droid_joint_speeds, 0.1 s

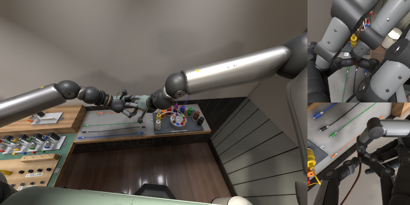R joints 112 17 -110 119 -41 -21 110, 505 117 1077, 43 52 -74, 5 80 59, 1, tips 0 -7 143, 23 80 144, 0 12 147, -23 59 151. L joints 73 70 -78 121 -42 14 155, 502 135 1057, 21 -76 -62, -97 -23 -5, 5, tips 0 7 131, 23 -85 142, 0 -16 131, -23 -89 140. Torso joints 785. Base. Camera 135 9 1513, 69 6 -72, 8 -100 0

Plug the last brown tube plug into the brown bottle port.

[0.00, 0.00, 0.00, 0.00, 0.00, 0.00, 0.00, 1.00, 0.000, 0.000, 0.000, 0.000, -0.015, 0.005, 0.000, -0.012, -0.010, 0.000, 0.000, 0.000, 0.00, 0.00, 0.00, 0.00, 0.00, 0.00, 0.00, 1.00, 0.000, 0.000, 0.000, 0.000, 0.000, 0.000, 0.000, 0.000, 0.000, 0.000, 0.000, 0.000, 0.000, 0.000, 0.000, 0.00]
